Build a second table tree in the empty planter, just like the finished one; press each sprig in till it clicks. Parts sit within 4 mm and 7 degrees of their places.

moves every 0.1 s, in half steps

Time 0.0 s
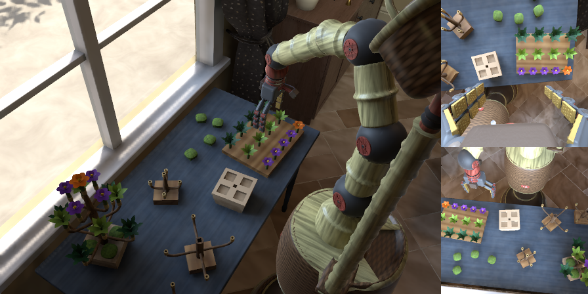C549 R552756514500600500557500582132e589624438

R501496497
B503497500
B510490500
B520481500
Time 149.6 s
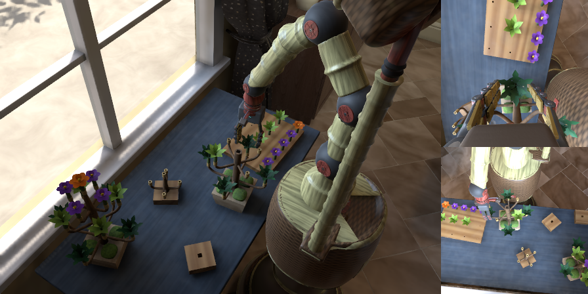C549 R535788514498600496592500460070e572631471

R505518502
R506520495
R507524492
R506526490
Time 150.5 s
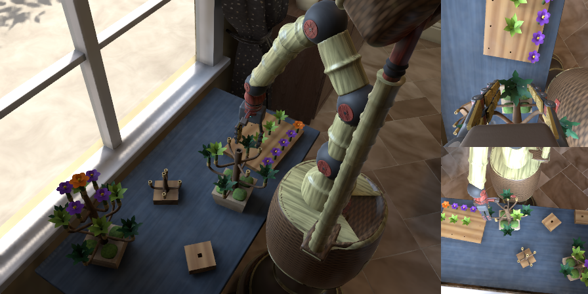C549 R536789515497600495592501460070e571632473

R504508494
R499496489506500495500
R497486484511500495519
R498488487
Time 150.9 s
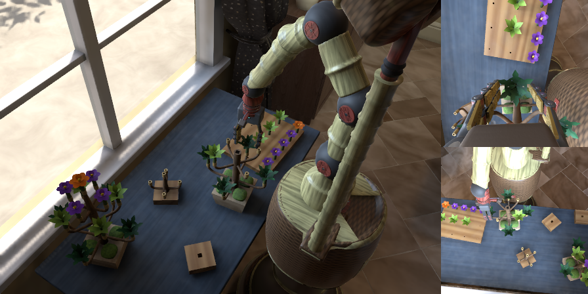C549 R535787513499600500592500460070e571631470

R501492493504500498500
hold
hold
hold
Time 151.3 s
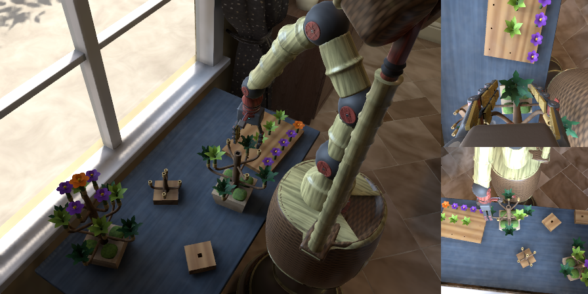C549 R535787513500600500591500460083e572630469

hold
hold
hold
hold
R502488499
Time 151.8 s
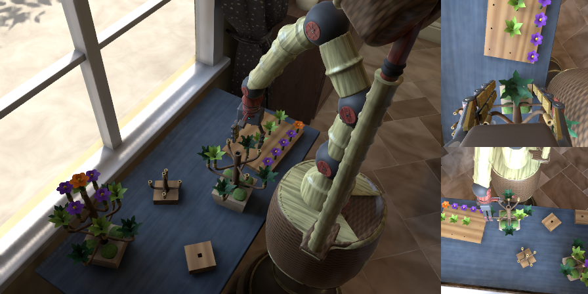C549 R535787513500600500592500460089e572630469

R502474499
R502456499
R504444503500500500491
R511432523500502500500
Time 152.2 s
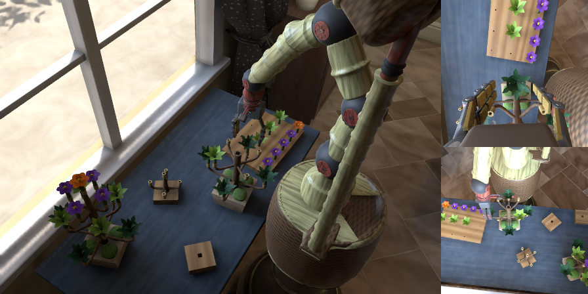C549 R535778513500600501592500460089e576627464

R523434547500504500500
R535462572500508500500
R541498585499510498500
R542534586499510498500
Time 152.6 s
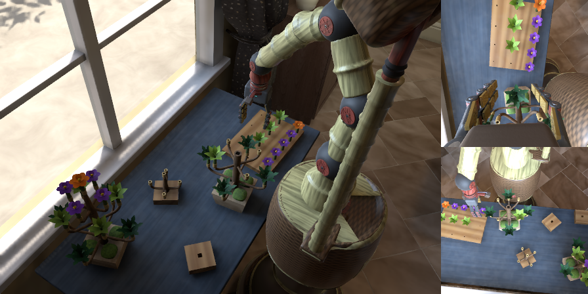C549 R542772528500600500589500455080e579626466

R537554582502510499500
R537570571502510499500
R532576562502510499500
R529582555502510499500
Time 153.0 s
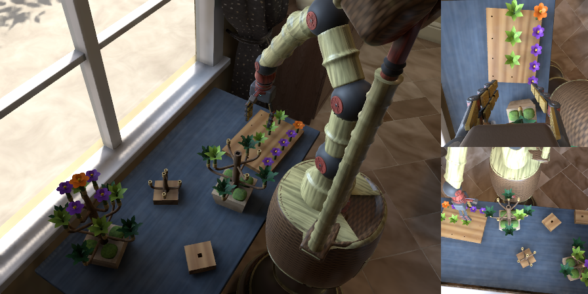C549 R548787543499600499586500448080e576634483

R525584552504510498500
R524586544504510498500
R520582537502508499500
R516572528503506501500
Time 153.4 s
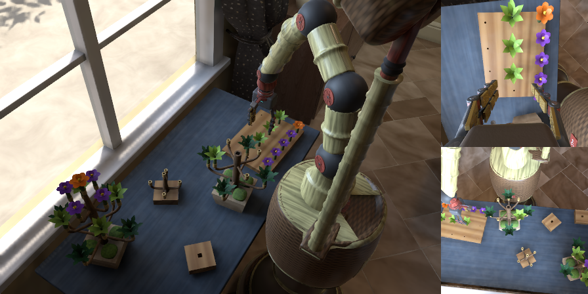C549 R553804552500600499582499443080e573645499

R512560521503504501500
R508542512
R504526505502502499500
R502512499
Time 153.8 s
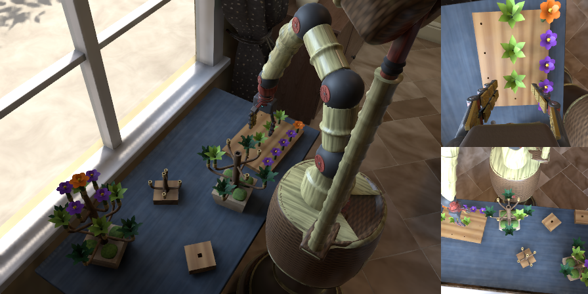C549 R554812555500600499581500441080e572652506

hold
hold
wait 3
R498496496
hold
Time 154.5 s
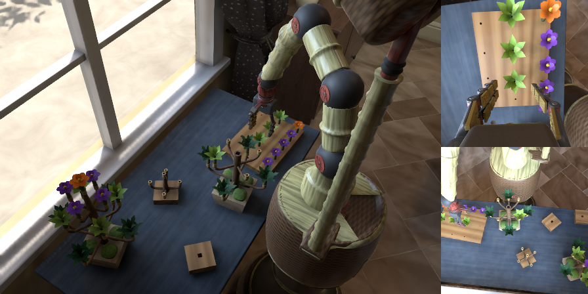C549 R554812555500600500581500441080e572652506

hold
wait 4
R499510498
R499526498
R498544496
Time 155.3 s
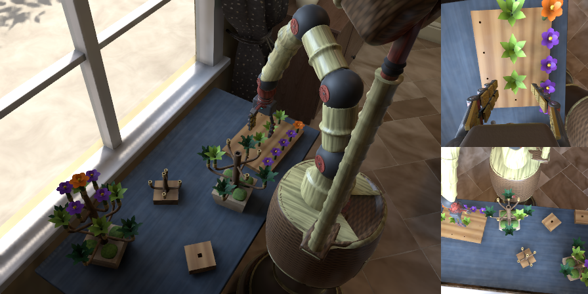C549 R554815555500600500581500441080e571654508

R499550498
R501542497
R501526497
R501510497
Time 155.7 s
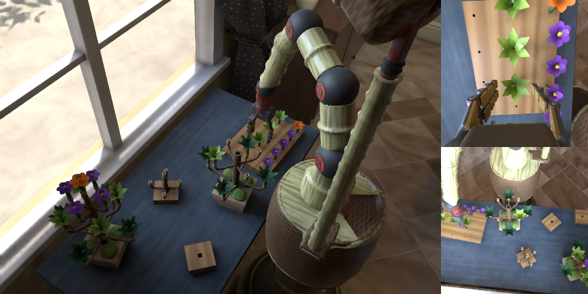C549 R553824556500600500581500441080e570661512

hold
hold
R501496497502500499462
Re494498516
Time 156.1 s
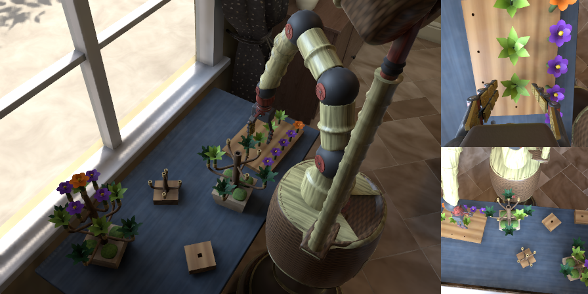C549 R554825555500600500581500441080e569661513

hold
R501498497
hold
hold
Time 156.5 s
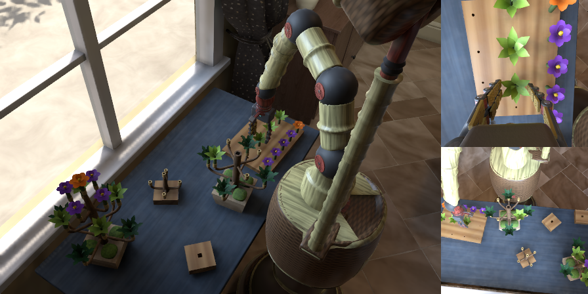C549 R554825555501600500581500441061e569661513

hold
hold
hold
hold
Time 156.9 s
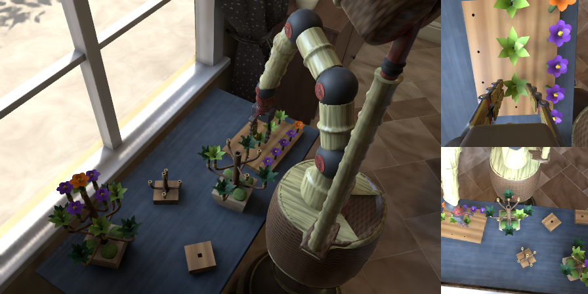C549 R554825555501600500581500441052e569661513

hold
hold
hold
hold
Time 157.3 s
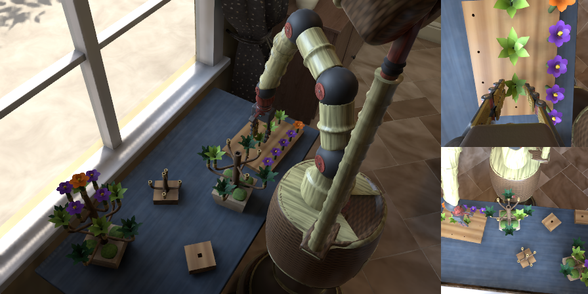C549 R554824555501600500581500441046e569661513

R501490497501500502496
R501478497
R501460497
R500444496
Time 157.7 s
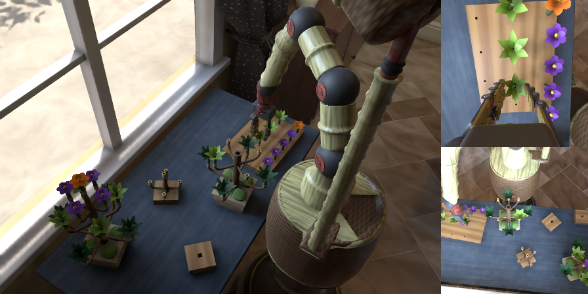C549 R554820555500600501581501441046e570658511

R499422489500498500500
R499404479498496501500
R500396462498494501500
R500400449497492499500
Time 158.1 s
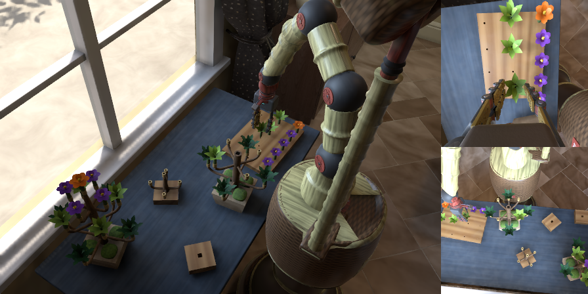C549 R554801550499600501583501444046e574645499

R500404440499490498500
R498406436499490498500
R497410430498492501500
R498412428498492501500
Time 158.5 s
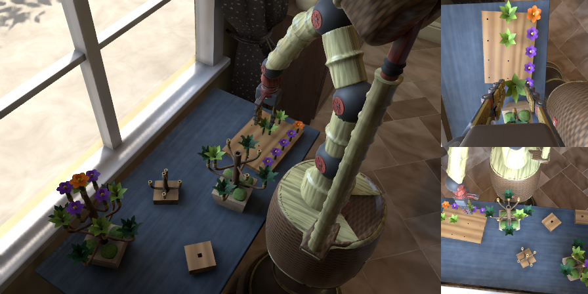C549 R553783537499600501586501449046e578632480

R498414428497490499500
R497414426497490499500
R494416423497492499500
R493420421498492501500
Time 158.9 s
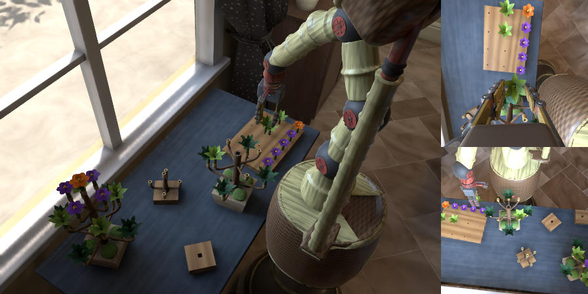C549 R552766522500600501589501455046e586623459

R490428420496492502500
R489436421496492502500
R486450429497494499500
R485462441497496499500
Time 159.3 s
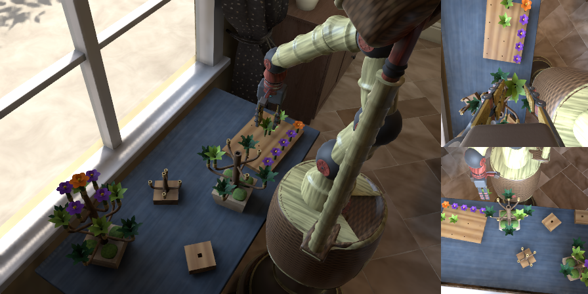C549 R550754506500600501591501459046e595619441

R488476457
R493486472
R498494486
hold
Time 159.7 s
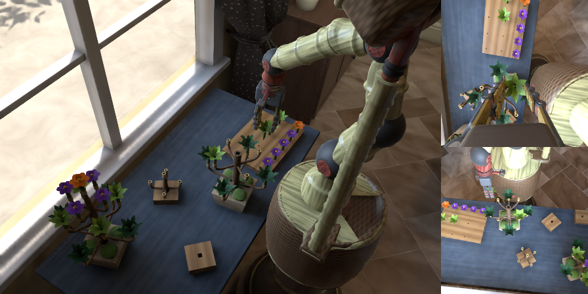C549 R548752501500600500591500459046e598619436

hold
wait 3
R504498500
hold
hold
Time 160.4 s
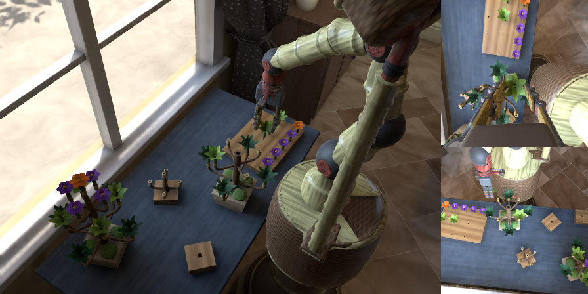C549 R548752501499600500591500459046e598619436

R503496501
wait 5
R497502488
R490506474
R484512463e503498501
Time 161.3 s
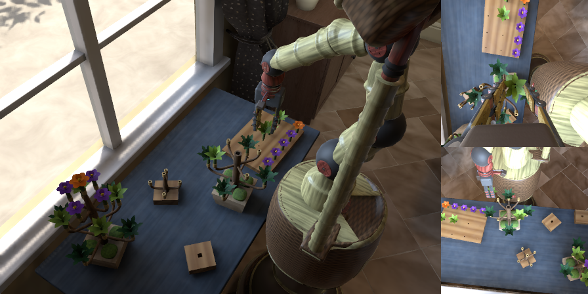C549 R547753499500600500591500459046e599619436

R484518461e498498505
R491524471e493500512
R496524487e489502514
R501520497e487502515
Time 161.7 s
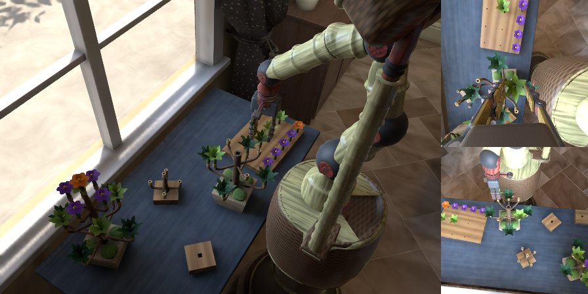C549 R544757493500600500591500459046e598619437

R503516501e488502512
R504514500e490502511
R504514498e490502511
Re493502508
